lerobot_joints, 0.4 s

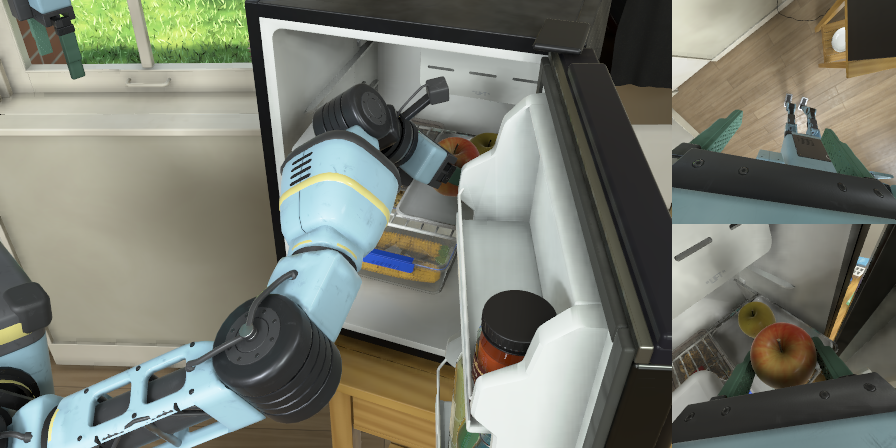R joints 134 40 -102 79 -107 70 53, 654 -309 1346, 77 -15 -62, -19 -98 -1, 73. L joints 163 39 -110 84 -44 115 -132, 351 252 1430, 0 0 -100, 0 -100 0, 110. Torso joints 504. Camera 15 -830 1906, 49 61 -62, 75 -66 -4
{"right_j1.pos": 133.8, "right_j2.pos": 40.2, "right_j3.pos": -102.1, "right_j4.pos": 79.4, "right_j5.pos": -106.6, "right_j6.pos": 70.3, "right_j7.pos": 52.6, "right_grip.pos": 66, "left_j1.pos": 162.9, "left_j2.pos": 38.5, "left_j3.pos": -109.8, "left_j4.pos": 84.3, "left_j5.pos": -43.9, "left_j6.pos": 115.2, "left_j7.pos": -132.2, "left_grip.pos": 100, "t1.pos": 504.4}

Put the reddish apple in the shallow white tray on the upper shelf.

{"right_j1.pos": 126.8, "right_j2.pos": 39.1, "right_j3.pos": -101.8, "right_j4.pos": 72.0, "right_j5.pos": -107.6, "right_j6.pos": 61.1, "right_j7.pos": 45.8, "right_grip.pos": 61, "left_j1.pos": 162.9, "left_j2.pos": 38.6, "left_j3.pos": -109.8, "left_j4.pos": 84.4, "left_j5.pos": -43.9, "left_j6.pos": 115.2, "left_j7.pos": -132.2, "left_grip.pos": 100, "t1.pos": 504.6}
